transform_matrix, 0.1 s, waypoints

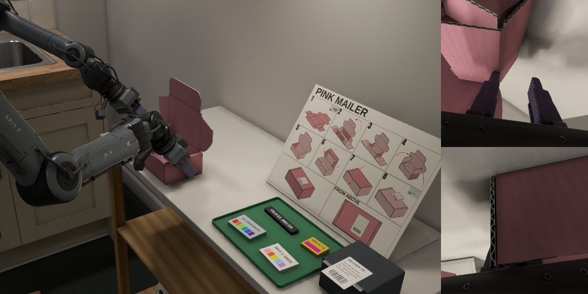R 627 -95 22, 59 1 -81, -2 100 1, 14. L 618 133 81, 59 -34 -73, -1 90 -43, 42. Base. Camera -17 -1141 726, 52 72 -46, 82 -57 3
right matrix: -0.806 -0.015 0.591 0.627 -0.009 1.000 0.013 -0.095 -0.591 0.006 -0.806 0.022; gripper: 0.014
left matrix: -0.807 -0.012 0.590 0.618 -0.265 0.901 -0.343 0.133 -0.527 -0.433 -0.731 0.081; gripper: 0.042
base: 0.000 0.000 0.000

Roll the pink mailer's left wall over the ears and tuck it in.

right matrix: -0.784 -0.017 0.621 0.622 -0.011 1.000 0.014 -0.097 -0.621 0.004 -0.784 0.008; gripper: 0.011
left matrix: -0.758 -0.014 0.652 0.615 -0.273 0.915 -0.298 0.110 -0.593 -0.404 -0.697 0.083; gripper: 0.044
